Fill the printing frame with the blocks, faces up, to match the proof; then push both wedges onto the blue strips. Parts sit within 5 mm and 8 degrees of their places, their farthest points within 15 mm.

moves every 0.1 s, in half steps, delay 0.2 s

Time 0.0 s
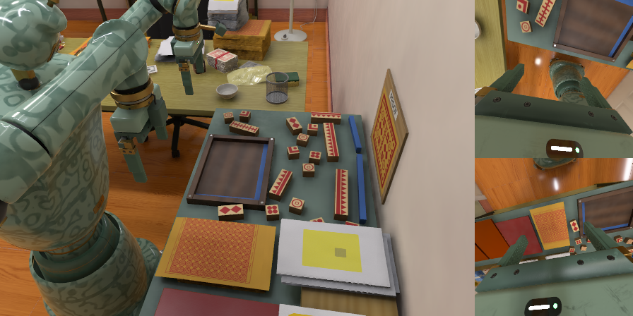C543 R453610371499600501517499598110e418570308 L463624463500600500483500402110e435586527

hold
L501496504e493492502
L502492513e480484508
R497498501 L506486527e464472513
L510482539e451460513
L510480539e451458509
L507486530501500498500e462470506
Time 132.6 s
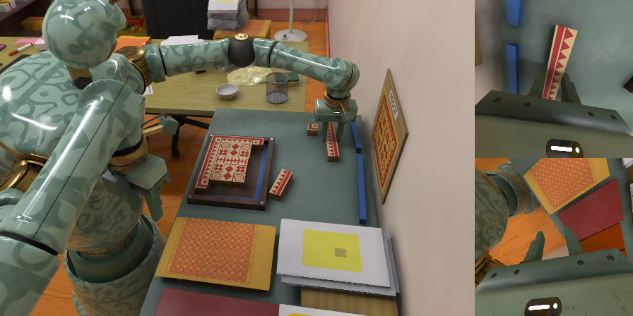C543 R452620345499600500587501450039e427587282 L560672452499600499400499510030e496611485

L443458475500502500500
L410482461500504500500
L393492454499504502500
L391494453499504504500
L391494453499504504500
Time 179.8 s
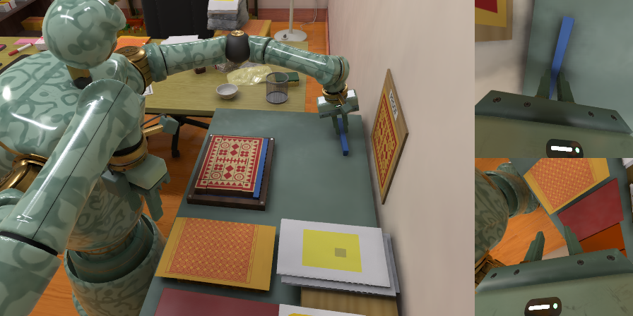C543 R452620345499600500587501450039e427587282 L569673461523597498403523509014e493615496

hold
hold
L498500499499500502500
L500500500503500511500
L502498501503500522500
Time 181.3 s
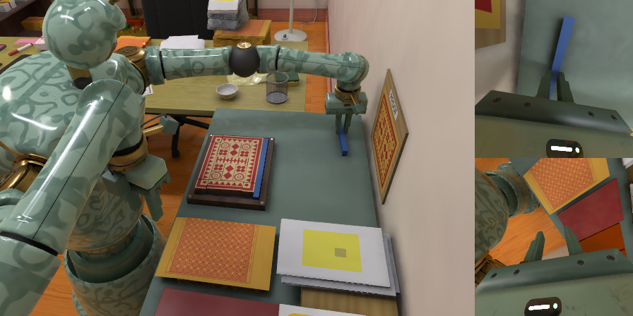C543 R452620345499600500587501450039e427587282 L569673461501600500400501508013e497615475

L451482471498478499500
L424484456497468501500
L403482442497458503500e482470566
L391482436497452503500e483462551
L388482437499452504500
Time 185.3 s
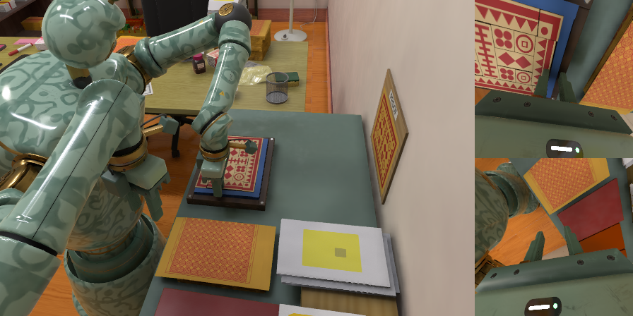C543 R452620345499600500587501450039e426587282 L478668400497600500483500401020e492585465

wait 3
L500490500499500496500
L503482499500500494480
L509484492499500496500
L515494486
L513506487
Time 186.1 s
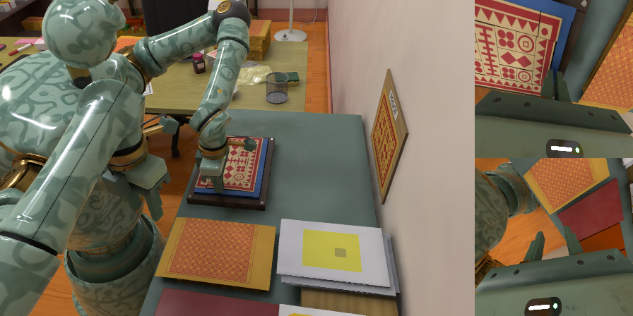C543 R452620345499600500587501450039e426587282 L479666399500600500483500401000e491582464

L504516495
L500522500
L499522502
L499520502
L501526504
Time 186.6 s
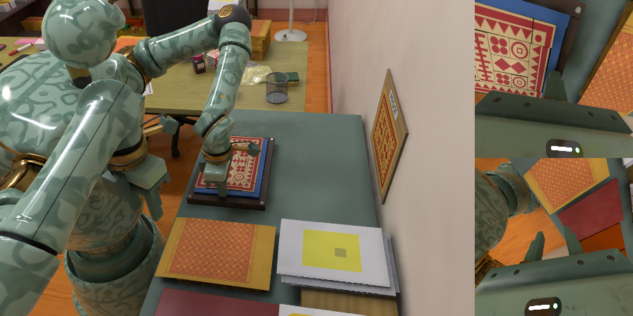C543 R452620345499600500587501450039e426587282 L481669397500600500483500401000e492585463

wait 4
L499530504
L501534504
hold
hold
hold
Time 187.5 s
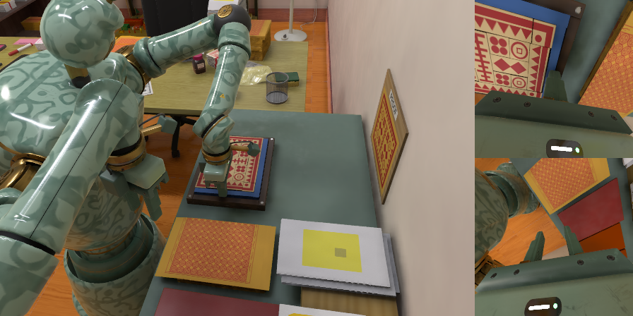C543 R452620345499600500587501450039e426587281 L481669398500600500483500401000e492585463

R503500499500500500540 L501512504
R503500499500500500540 L500490506
R502498501500500500540 L504468520
R499496504500500500538 L505448535498500499540
L507436559500500500540
L514430577500500500540
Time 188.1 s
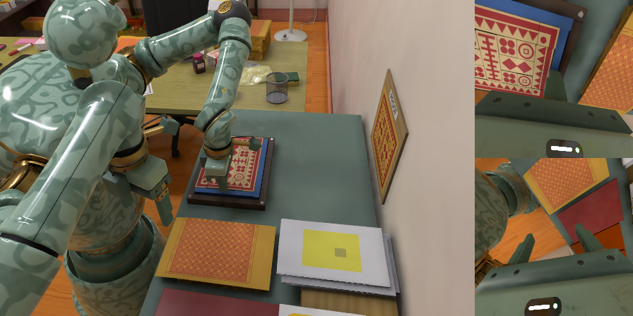C543 R452620345499600500587501450110e427587282 L482663402500600500484500401003e491581468

L516428585500500500540
L515430587502500501540
R498500499 L512442578502500501537
L510456565
L507470547
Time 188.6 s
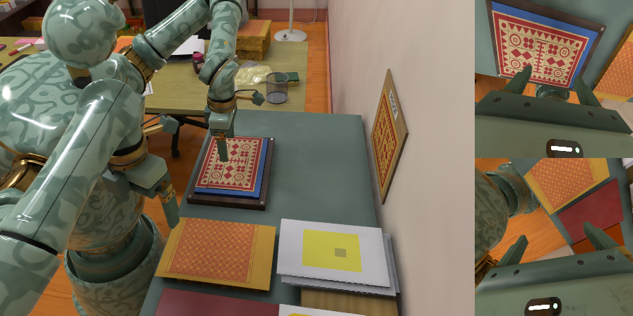C543 R452620345499600500587501450110e426587281 L485645423500600499483499401110e482574493

L505480529
L501490515
hold
hold
hold
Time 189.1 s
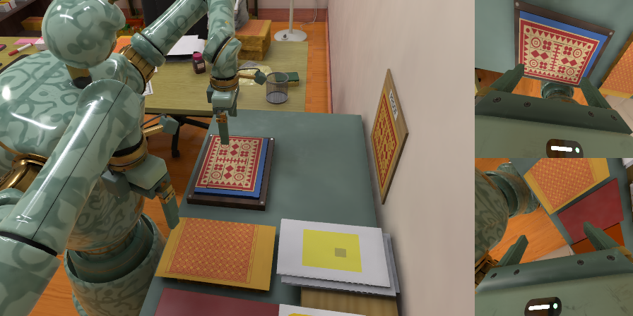C543 R452620345499600500587501450110e426587281 L486641430500600500483500401110e478573501

hold
hold
hold
hold
hold
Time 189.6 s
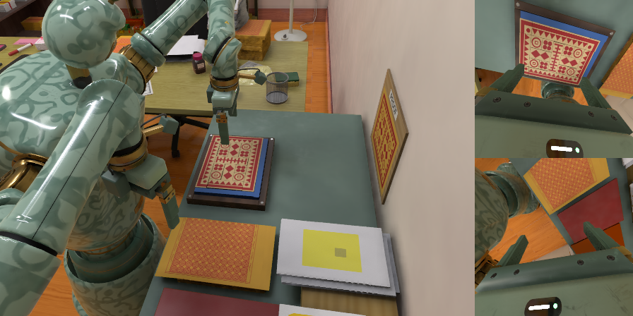C543 R452620345499600500587501450110e426587281 L486641430500600500483500401110e478573501

hold
hold
hold
hold
hold
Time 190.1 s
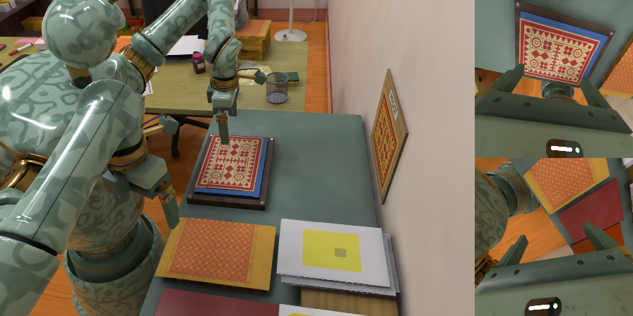C543 R452620345499600500587501450110e426587281 L486641430500600500483500401110e478573501

done
